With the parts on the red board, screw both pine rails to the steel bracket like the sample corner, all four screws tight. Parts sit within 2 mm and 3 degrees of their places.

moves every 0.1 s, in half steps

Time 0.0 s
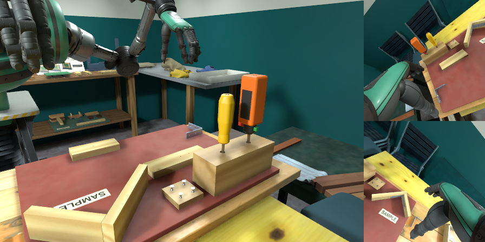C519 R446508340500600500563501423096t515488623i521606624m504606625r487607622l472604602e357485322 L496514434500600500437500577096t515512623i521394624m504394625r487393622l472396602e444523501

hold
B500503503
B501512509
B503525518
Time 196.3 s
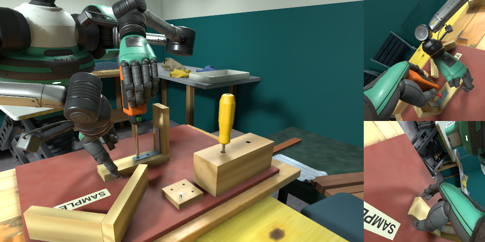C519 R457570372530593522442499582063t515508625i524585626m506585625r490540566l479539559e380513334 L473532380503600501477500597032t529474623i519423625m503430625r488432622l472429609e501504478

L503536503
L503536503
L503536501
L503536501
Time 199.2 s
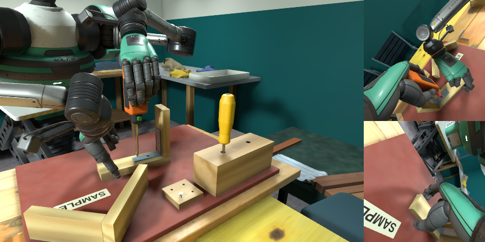C519 R458570371530593522442499582063t515508625i524585626m506585625r490540566l479539559e380513334 L474530380503600501476500597033t528473623i520422625m504428625r488433621l472429609e501504479

L508456487t499460481r500501500
L528458460r500498500
L546474433501498497500
L556488418t498461481i500525494r500501500e484482442
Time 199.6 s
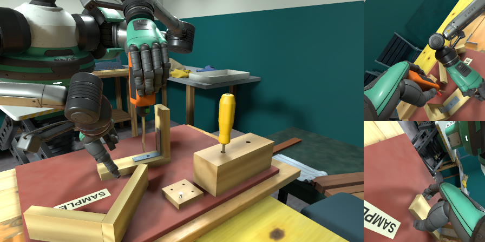C519 R458570371530593522442499582063t515508625i524585626m506585625r490540566l479539559e380513334 L480523370504600502475500597033t529473623i520422625m504428625r488432621l472429609e500501472

L559490415r500505499e478480440
L561490416499498498500e475482437
L558490418499498498500t498461481r500498500
L555504421501498497500r500495501
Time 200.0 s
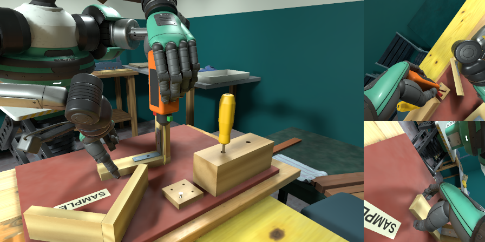C519 R458570371530593522442499582063t515508625i524585626m506585625r490540566l479539559e380513334 L493522352504600503474498597032t531473623i519423625m504429625r488434621l472429609e495497458

L549514429
L529532458r500503499
L510540486t496462482r500506498
L502528499
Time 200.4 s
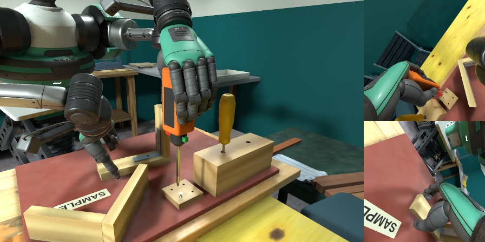C519 R458570371530593522442499582063t515508625i524585626m506585625r490540566l479539559e380513334 L498529345505600503474498597031t532472623i519423625m504429625r488435620l472429609e490498450

Lr500499500
L498498501
hold
Lt497462482r500501500
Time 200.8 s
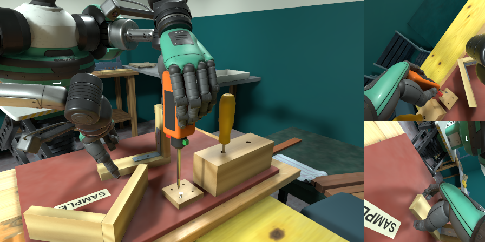C519 R458570371530593522442499582063t515508625i524585626m506585625r490540566l479539559e380513334 L498530345505600503474499597031t532472623i519423625m504429625r488434620l472429609e490499450

L500498500499502498500
L500500500499506498500
L500500500500508500500r500499501
L500500500500508500500
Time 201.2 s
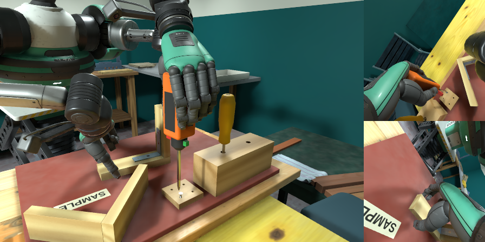C519 R458570371530593522442499582063t515508625i524585626m506585625r490540566l479539559e380513334 L499530345506600502478499598031t534472622i519423625m504430625r488434621l472429609e490499450

L498500501500508500500r500498501
L498500501500508500500r500497500
L501500502500508500500
L501500502500508500500r500501500
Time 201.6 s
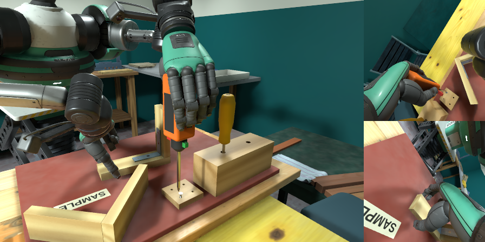C519 R458570371530593522442499582063t515508625i524585626m506585625r490540566l479539559e380513334 L499531345506600502484499599031t534472622i519423625m504430625r488431621l472429609e490500450

L500500500500508500500r500505499
L500500500500510500500
L500500500500508500500r500499500
L500498500499508498500r500495501
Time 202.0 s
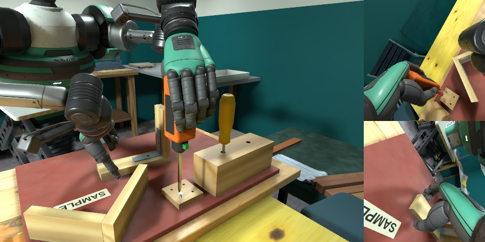C519 R458570371530593522442499582063t515508625i524585626m506585625r490540566l479539559e380513334 L499531345506600502490499599031t534472622i519423625m504430625r488434621l472429609e490501450

L498498501
Lr500501500
Lr500505499
hold
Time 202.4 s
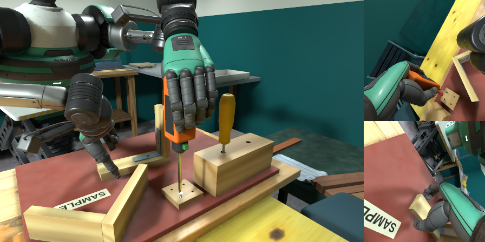C519 R458570371530593522442499582063t515508625i524585626m506585625r490540566l479539559e380513334 L499531344507600502492499600031t534472622i519423625m504430625r488435621l472429609e490501450

Lr500499500
Lm500513494r500495501
hold
Lr500501500
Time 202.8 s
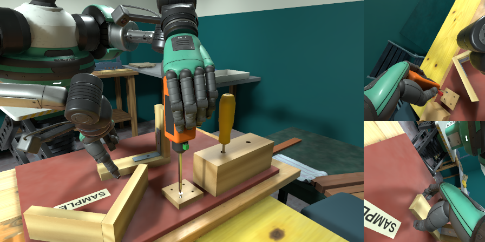C519 R458570371530593522442499582063t515508625i524585626m506585625r490540566l479539559e380513334 L499531345507600502492499600030t534472622i518423625m503430625r488431621l472429609e490501450

Lr500505499
L501496502
L501498504r500498500
hold
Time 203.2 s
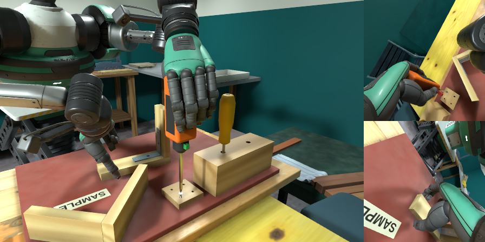C519 R458570371530593522442499582063t515508625i524585626m506585625r490540566l479539559e380513334 L499532345507600502492499600030t534472622i518423625m503430625r488434621l472429609e490501450

hold
L500496500r500503500
hold
hold
Lt495462482r500496501
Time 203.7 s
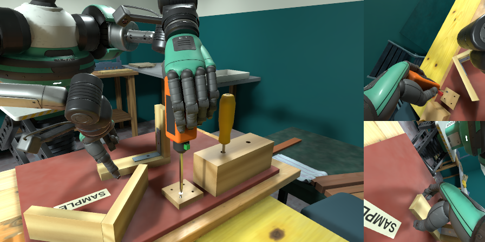C519 R458570371530593522442499582063t515508625i524585626m506585625r490540566l479539559e380513334 L499532345507600502492499600030t534472622i518423625m503430625r488436621l472429609e490501450

hold
hold
Lr500500499
Lr500503499
L496498501
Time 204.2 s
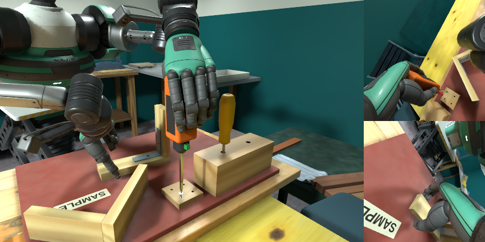C519 R458570371530593522442499582063t515508625i524585626m506585625r490540566l479539559e380513334 L499532345507600502492499600030t534472622i518423625m503430625r488433621l472429609e490501450

Lr500504499
Lt494463482r500499500
L501496502
hold
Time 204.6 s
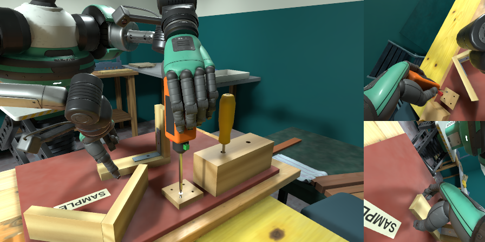C519 R458570371530593522442499582063t515508625i524585626m506585625r490540566l479539559e380513334 L499532345507600502492499600030t533472622i518423625m503430625r487433621l472429609e490501451

Lr500501500
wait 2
Lr500499500
L497498499
L497500499
L498502501r500501500
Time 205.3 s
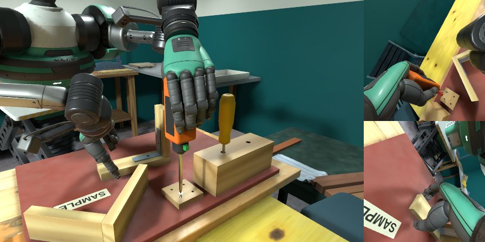C519 R458570371530593522442499582063t515508625i524585626m506585625r490540566l479539559e380513334 L499532345507600502492499600030t533472622i518423625m503430625r487433621l472429609e490501450

hold
L501500502
Lr500499500
hold
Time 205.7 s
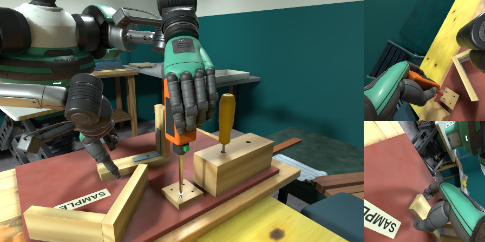C519 R458570371530593522442499582063t515508625i524585626m506585625r490540566l479539559e380513334 L499533345507600502492499600030t533472622i518423625m503430625r488434621l472429609e490501451

hold
L498484501m502513495r500501500
L499470503
L494454508500500500500e503472501
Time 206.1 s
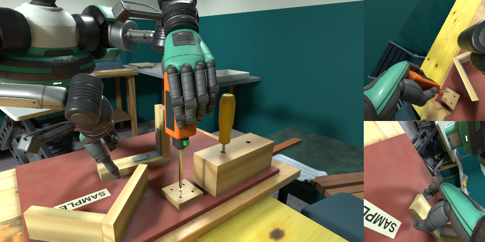C519 R458570371530593522442499582063t515508625i524585626m506585625r490540566l479539559e380513334 L499529345507600502492499600031t533472622i519423625m504430625r488434621l472429609e490500450

L488450519r500499500
L474460547
L462478573501498502500
L457488588r500501500
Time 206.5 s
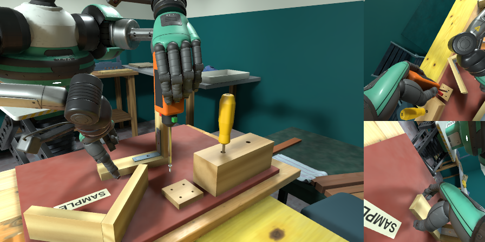C519 R458570371530593522442499582063t515508625i524585626m506585625r490540566l479539559e380513334 L493522356507600502491499600031t533472622i519423625m504430625r487433621l472429609e495498458

L456490590
L453488589e527502571
L453490587r500499500e522498568
L456500584503498501500e517504564
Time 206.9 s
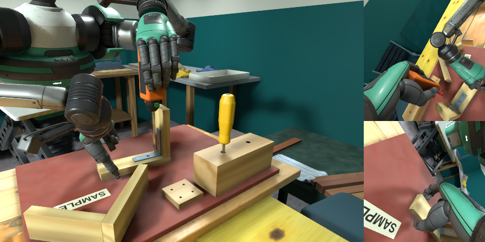C519 R458570371530593522442499582063t515508625i524585626m506585625r490540566l479539559e380513334 L484521374507600501491499600031t533472622i519423625m504430625r487434621l472429609e501499474

L460512574e509510556
L476528545r500501500e505516538
L492536518e502516518
L499528503
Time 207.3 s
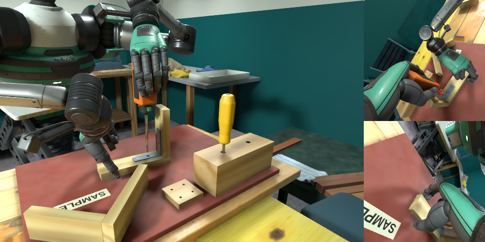C519 R458570371530593522442499582063t515508625i524585626m506585625r490540566l479539559e380513334 L479527383506600502490498599031t533472622i519423625m504430625r488434621l472429609e502502482

Lr500499500
hold
hold
Lt493463483r500501500
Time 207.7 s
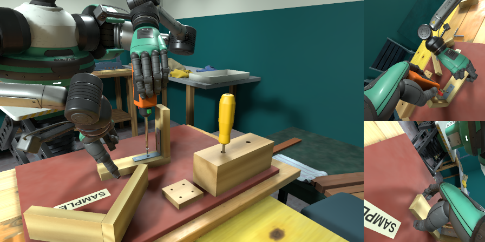C519 R458570371530593522442499582063t515508625i524585626m506585625r490540566l479539559e380513334 L479527382506600502490498599031t533472622i519423625m504430625r487433621l472429609e502503482

hold
L500498500
L501502502r500499500
L501504502
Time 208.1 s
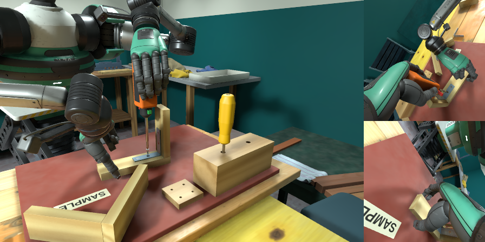C519 R458570371530593522442499582063t515508625i524585626m506585625r490540566l479539559e380513334 L480528383506600502490498599031t533472623i519423625m504430625r487434621l472429609e502503483

hold
L498500501m501514494r500501500
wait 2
Lr500499500
L501498502
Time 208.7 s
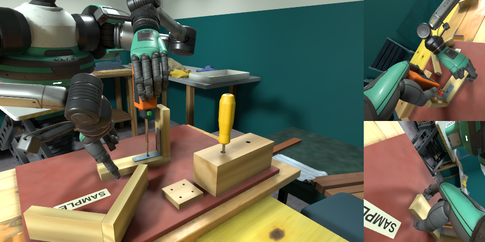C519 R458570371530593522442499582063t515508625i524585626m506585625r490540566l479539559e380513334 L479529383506600502490498599031t533472623i519423625m504430625r488434621l472429609e502503483

hold
Lr500501500
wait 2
L500496500r500499500
L499496498
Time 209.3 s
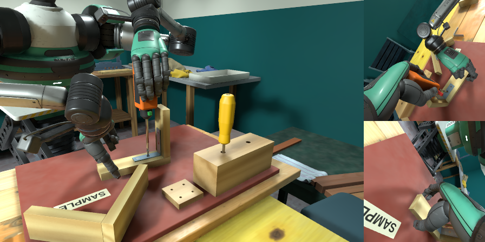C519 R458570371530593522442499582063t515508625i524585626m506585625r490540566l479539559e380513334 L480529383506600502490498599031t533472623i519423625m504430625r487434621l472429609e502504483

hold
Lt494462483r500501500
hold
hold
Lr500499500
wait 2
L501500502m500514494r500501500
hold
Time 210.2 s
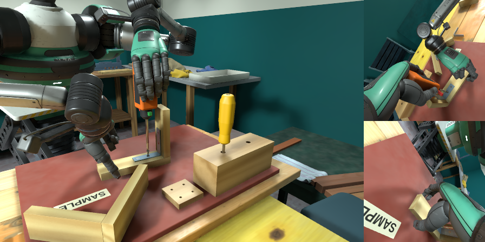C519 R458570371530593522442499582063t515508625i524585626m506585625r490540566l479539559e380513334 L480529382506600502490498599031t533472623i519422625m503430625r487434621l472429609e502504483

L499502503
L498502501r500499500
hold
L500500500
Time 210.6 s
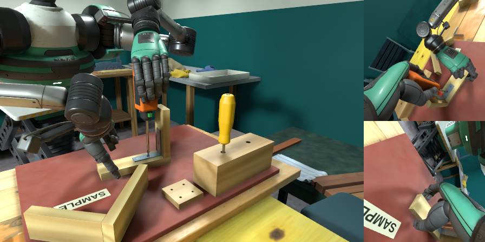C519 R458570371530593522442499582063t515508625i524585626m506585625r490540566l479539559e380513334 L480530382506600502490498599030t533472623i518422625m503430625r487433621l472429609e502504483

Lr500501500
hold
hold
Lr500499500
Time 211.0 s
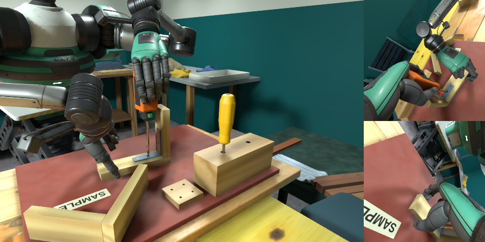C519 R458570371530593522442499582063t515508625i524585626m506585625r490540566l479539559e380513334 L480530382506600502490498599030t533472623i518422625m503430625r488434621l472429609e502504483

Lr500498501
hold
hold
L498498501
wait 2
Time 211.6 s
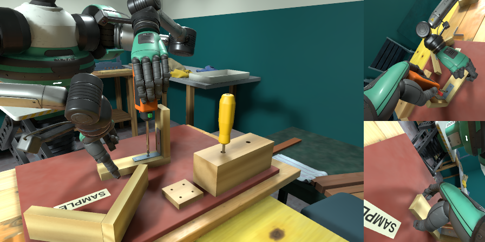C519 R458570371530593522442499582063t515508625i524585626m506585625r490540566l479539559e380513334 L480530382506600502490498599030t533472623i518422625m503430625r487432622l472429609e502504483

hold
hold
hold
hold
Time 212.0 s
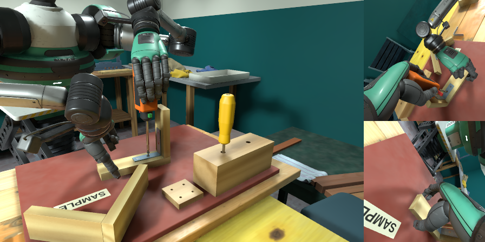C519 R458570371530593522442499582063t515508625i524585626m506585625r490540566l479539559e380513334 L480530383506600502490498599030t533472623i518422625m503430625r487432622l472429609e502504483

hold
L498498501
hold
hold
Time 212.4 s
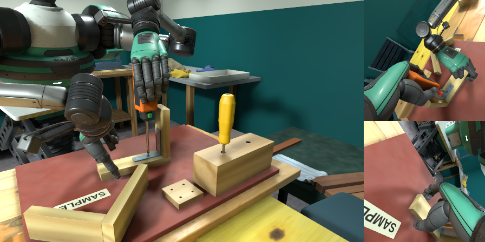C519 R458570371530593522442499582063t515508625i524585626m506585625r490540566l479539559e380513334 L480530383506600502490498599030t533472623i518422625m503430625r487432622l472429609e502504483

hold
hold
hold
hold
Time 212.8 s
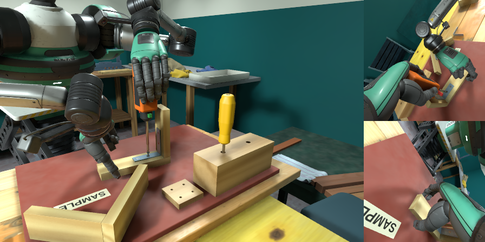C519 R458570371530593522442499582063t515508625i524585626m506585625r490540566l479539559e380513334 L480530383506600502490498599030t533472623i518422625m503430625r487432622l472429609e502504483

hold
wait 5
L498500501
L498502501
L500504500
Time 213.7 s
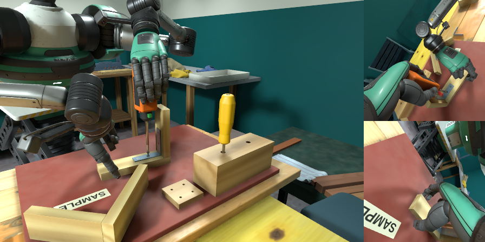C519 R458570371530593522442499582063t515508625i524585626m506585625r490540566l479539559e380513334 L479530383506600502490498599030t533472623i518422625m503430625r487432622l472429609e502504483

L500506500
Lt493462483m502514494
hold
hold
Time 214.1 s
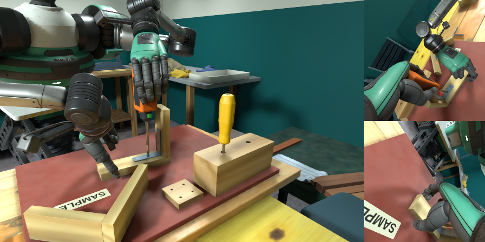C519 R458570371530593522442499582063t515508625i524585626m506585625r490540566l479539559e380513334 L479530382506600502490499599030t533472623i518423625m504430625r487432622l472429609e502504483

hold
hold
hold
hold
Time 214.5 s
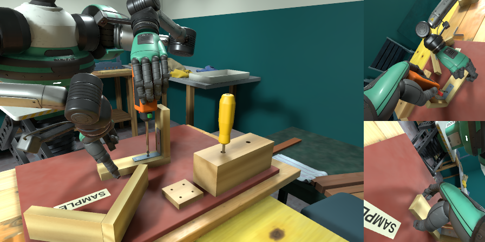C519 R458570371530593522442499582063t515508625i524585626m506585625r490540566l479539559e380513334 L479530382506600502490499599030t533472623i518423625m504430625r487432622l472429609e502504483

hold
hold
hold
hold
